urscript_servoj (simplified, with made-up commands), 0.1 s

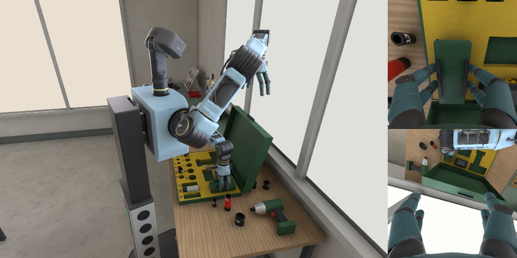R joints 143 9 -127 63 -34 97 130, 491 -76 533, 0 0 -100, 0 100 0, 112, tips 19 -66 131, 19 66 131, -19 66 131, -19 -66 131. L joints 56 -1 -97 85 56 -82 -16, 314 -101 52, 0 -1 -100, 30 95 -1, 51, tips 18 34 131, 19 -34 131, -19 -34 131, -19 33 131. Torso joints 777. Base. Camera -221 -790 812, 42 79 -45, 88 -48 -1
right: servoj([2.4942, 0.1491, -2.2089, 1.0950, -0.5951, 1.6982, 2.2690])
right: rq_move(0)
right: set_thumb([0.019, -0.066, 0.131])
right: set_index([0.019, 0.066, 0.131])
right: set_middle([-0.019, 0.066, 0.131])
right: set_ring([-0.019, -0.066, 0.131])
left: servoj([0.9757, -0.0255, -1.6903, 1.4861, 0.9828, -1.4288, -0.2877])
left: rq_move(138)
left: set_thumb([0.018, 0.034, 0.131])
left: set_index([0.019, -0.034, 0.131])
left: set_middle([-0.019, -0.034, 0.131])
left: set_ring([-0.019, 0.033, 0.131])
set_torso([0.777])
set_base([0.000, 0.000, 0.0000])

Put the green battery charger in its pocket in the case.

left: servoj([0.9681, -0.0406, -1.6967, 1.4563, 0.9789, -1.4225, -0.2948])
left: rq_move(172)
left: set_thumb([0.018, 0.008, 0.124])
left: set_index([0.019, 0.005, 0.117])
left: set_middle([-0.019, 0.006, 0.116])
left: set_ring([-0.019, -0.005, 0.117])
set_base([0.000, 0.000, 0.0001])
